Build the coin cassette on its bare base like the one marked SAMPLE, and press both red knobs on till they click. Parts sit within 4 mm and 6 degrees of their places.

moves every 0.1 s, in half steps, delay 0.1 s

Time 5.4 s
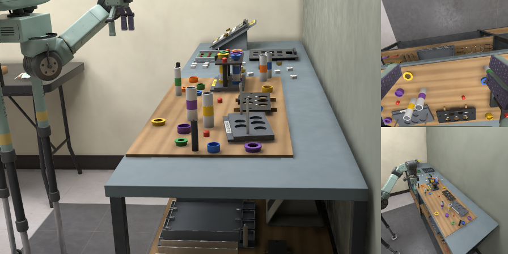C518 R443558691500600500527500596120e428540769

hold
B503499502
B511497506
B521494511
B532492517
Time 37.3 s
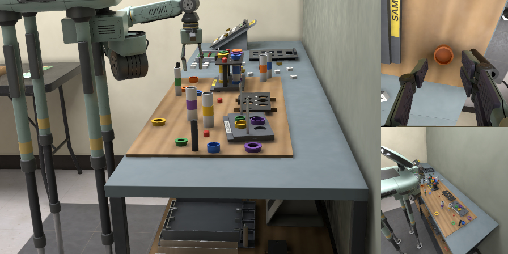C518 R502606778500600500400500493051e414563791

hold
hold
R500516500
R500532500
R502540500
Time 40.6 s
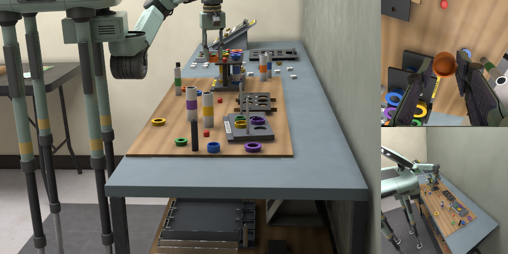C518 R522584713499600504401500485035e470545785

R534498397500496500500e614502441
R535498393500496498500e606498430
R534500395500496498500e601504425
R534500395e588496417
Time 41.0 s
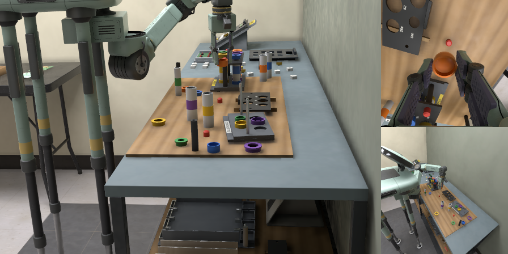C518 R529583688499600505402500482035e499543767

R534500397500498500500e581502412
R534498395500496500500e576508407
R533498393500496498500e563502403
R534500397500496498500
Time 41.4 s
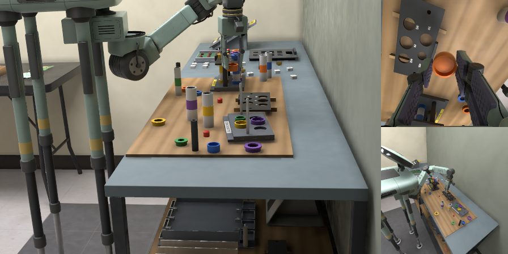C518 R535583668498600506402499480035e512543752

R534498397500496498500e547504399
R536500395e550518393
R534506397500498500500e538518397
R531524406500496500500e527514404
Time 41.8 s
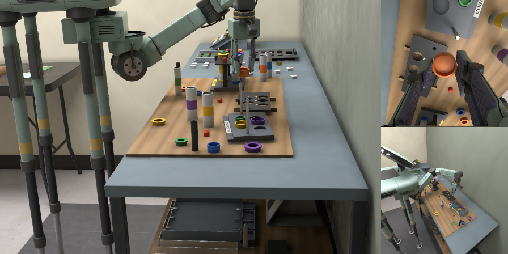C518 R542582646498600506403500478035e522544730

R528548421e522522425
R522572448500498498500
R514584471
R506576489
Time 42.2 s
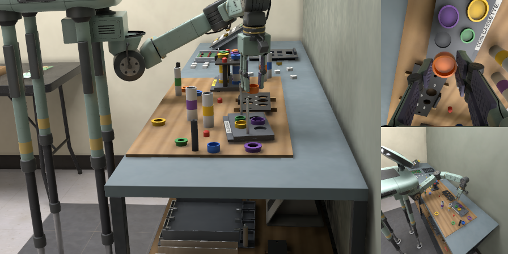C518 R547594631498600507403500475035e527549713

R505560493
R504540497
R502522500
R500510500
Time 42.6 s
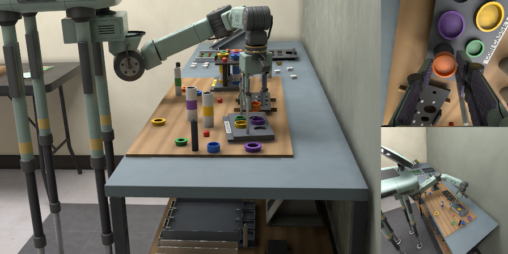C518 R547605629498600507403500475035e530555713

hold
R500500500
hold
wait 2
R504512497
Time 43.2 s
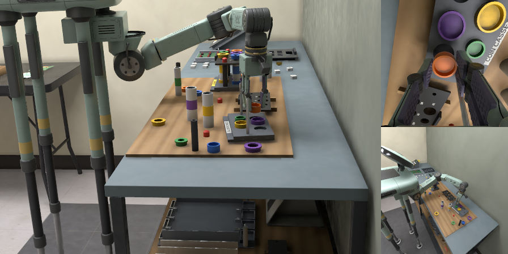C518 R547606629498600507403500475035e530555713

R505524493
R503524495
R502518498
R500510498498500498500
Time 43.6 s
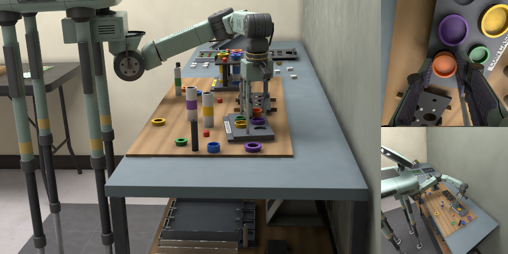C518 R548610628498600507403500475035e531557712

R500508498
R500508500494500499500
R500508502489500498500
R500508502489500498500
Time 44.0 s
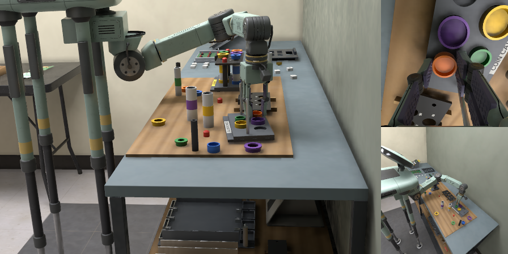C518 R548612628499600504403500476035e531558714

R498506502494500499500
hold
R500502502
hold
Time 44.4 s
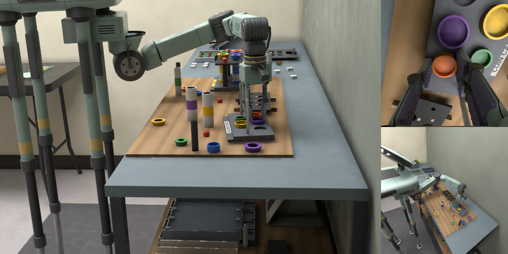C518 R548613629500600500403500476035e531559718

hold
R500502500500500500510
R500502500500500500508
hold
hold
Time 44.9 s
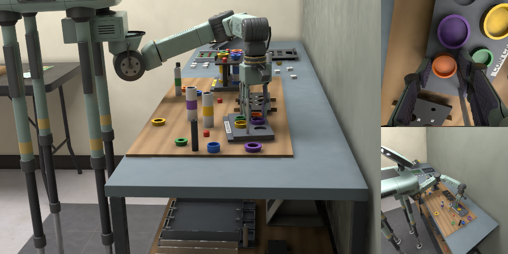C518 R548613629500600500403500476043e531559718

R500488498
R500468498
R489456482500494500505
R471458456500486500500
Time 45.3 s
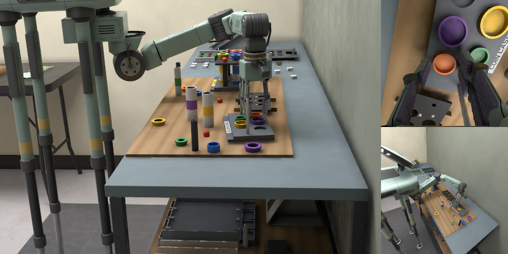C518 R548609628500600500403500475044e531558717

R456464430500482500500
R446472418502478500500
R443478412500474500500
R441478408500474500500
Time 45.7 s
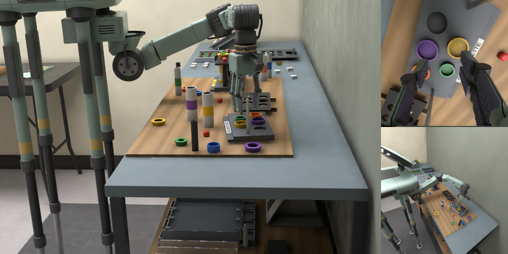C518 R538602613500600500408500461048e529553705

R441478410500474500500
R441478408500474500500
R440478406498474498500
R441480408498474498500
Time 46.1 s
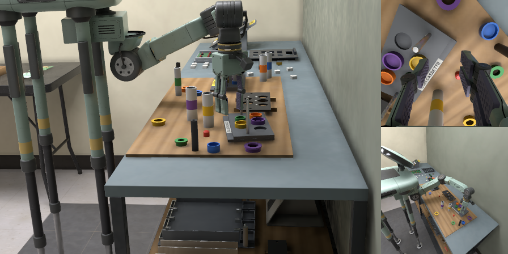C518 R525597594500600501417500444048e524549685

R446492418498476500500
R454512428500480500500
R470534450500486500500
R486548476
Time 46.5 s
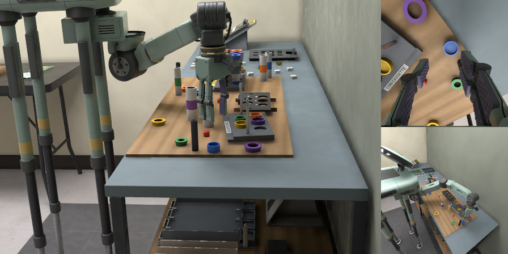C518 R514597577500600501427501431048e516549668

R497546494
R502530500
R500514502
hold
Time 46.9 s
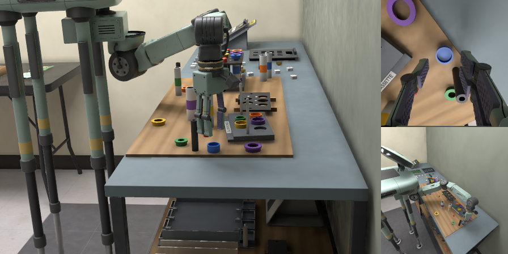C518 R513605575500600501428500430049e517553665

hold
hold
R500516498
R499534496
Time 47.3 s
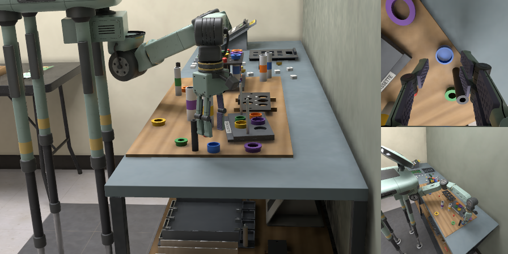C518 R513607575500600500428500430048e517553665

R500542498
R500538500
R500528500
R500516500500500500460
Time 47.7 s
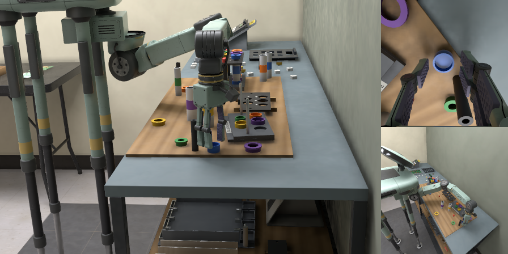C518 R513614575500600500428500430048e518557665

R500510500500500500460
R500506500498500500460
R500502500498500500460
R500500500500500500462
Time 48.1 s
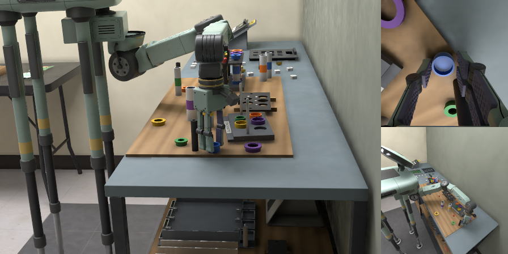C518 R513616575500600500428500430033e519557666

hold
hold
hold
hold
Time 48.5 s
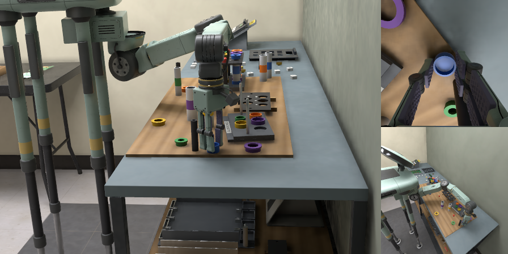C518 R513616575500600500428500430032e519557665

R500480500
R500458500
R500434500
R502420502
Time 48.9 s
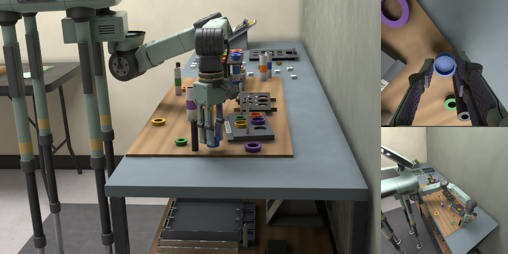C518 R513608575500600500428500430032e517554665

R512412510500502500500
R526416522502504502500
R547430539502506502500
R563446553502510502500
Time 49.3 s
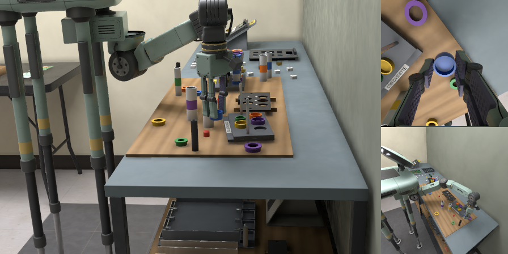C518 R517592578499600500427500432032e515549666

R573454561505510503500
R573462563505510503500
R573476563505512503500
R575492565504512501500
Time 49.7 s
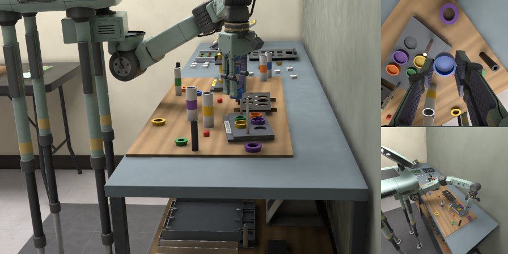C518 R534582593497600503421500439032e519545677

R566526556504508501500
R554556544504506501500
R533576527502506502500
R519580515
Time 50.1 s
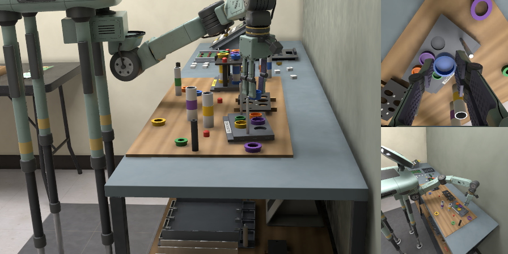C518 R546592602496600505418500443032e524550684

R509572509
R505558505
R502536502
R502520502
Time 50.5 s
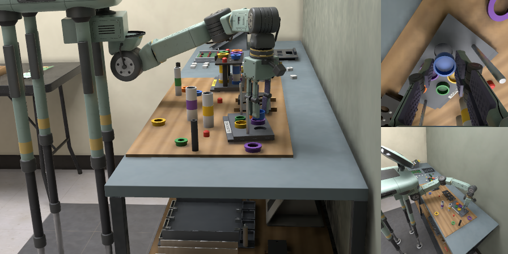C518 R547605604496600506418500443032e527555687

R500508500
R500502500
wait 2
R502510500
R506522497
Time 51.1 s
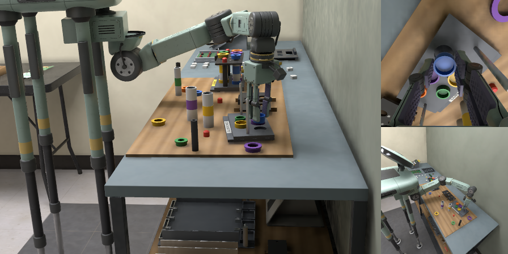C518 R547606604496600505418500443032e528556688

R504524497
R502518498500502498500
R500512500
R502510500498500498500
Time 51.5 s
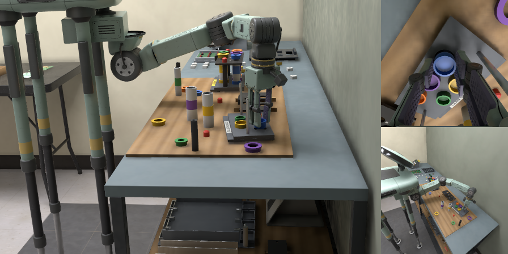C518 R548610603497600505417500444032e528558688

R500508500493500497500
R498508502491500495500
R498506502493500495500
R500506500495500497500
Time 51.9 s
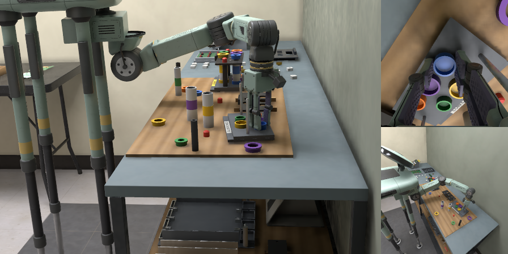C518 R548612604499600502417500444032e529558691

hold
hold
hold
R500502500500500500510
R500502500500500500508
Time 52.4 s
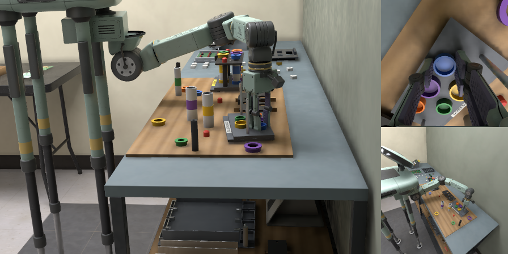C518 R548613604500600500417500444032e530558692

hold
hold
R500488502
R500468502
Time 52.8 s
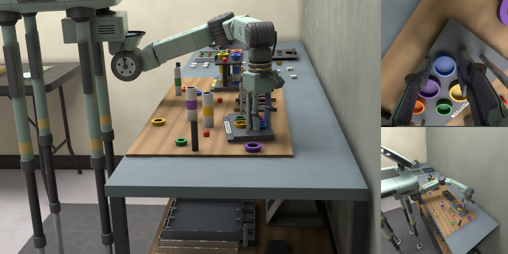C518 R548613604500600500417500444041e530558692

R503456520
R506458550500504500500
R515466581500506500500
R518478600500508500500
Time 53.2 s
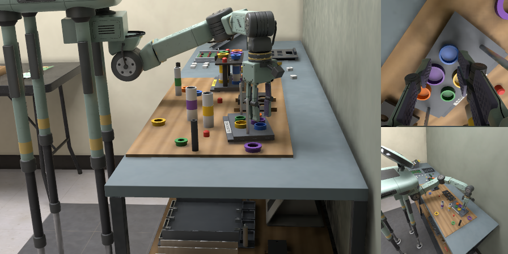C518 R549606608501600500417500445041e529555697

R517486609500510502500
R518488611500510502500
R520486610502510500500
R520486610502510500500
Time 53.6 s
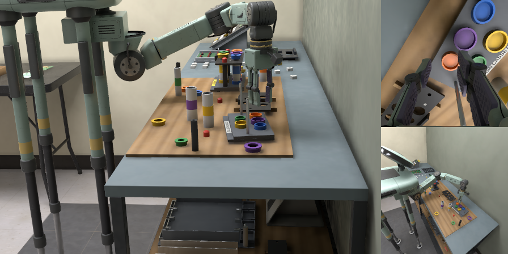C518 R553602631500600499413500451041e529552718

R518488613502508502500
R518488611500508502500
R519488608500510502500
R520488610502510502500
